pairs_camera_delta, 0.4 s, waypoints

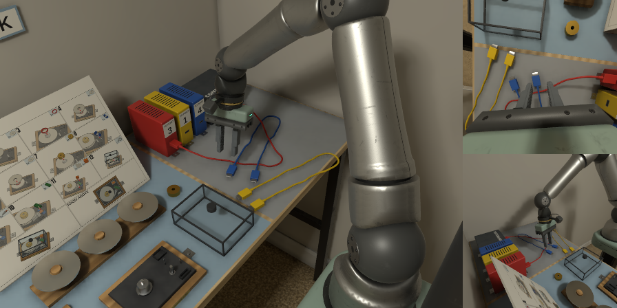R -10 -13 1033, -5 87 49, -90 -25 36, 30. Base. Camera 725, -5 -77 -64

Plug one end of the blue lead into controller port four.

position x=+10 y=+7 z=+0 rotation rx=-0.4 ry=-5.2 rz=-4.3
